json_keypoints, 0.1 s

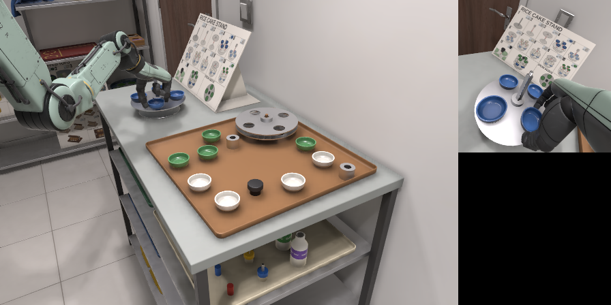R 634 307 69, 4 17 -99, 99 -17 1, 37, tips 20 18 148, 19 94 150, 8 54 76, -14 51 68. Base. Camera -34 -709 562, 61 61 -51, 69 -72 -3
{"arm": {"points": [629.9, 286.5, 187.0, 606.4, 311.4, 68.5, 662.5, 301.8, 69.0], "thumb": [19.6, 17.9, 148.4], "index": [19.2, 94.0, 150.1], "middle": [8.0, 53.9, 76.4], "ring": [-13.5, 51.4, 67.7]}, "base": [0.0, 0.0, 0.000]}

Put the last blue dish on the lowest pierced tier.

{"arm": {"points": [630.2, 284.6, 200.8, 603.6, 310.0, 82.3, 665.7, 299.4, 82.9], "thumb": [19.6, 13.9, 148.4], "index": [19.2, 98.0, 150.1], "middle": [8.0, 53.9, 83.4], "ring": [-13.5, 50.3, 73.7]}}
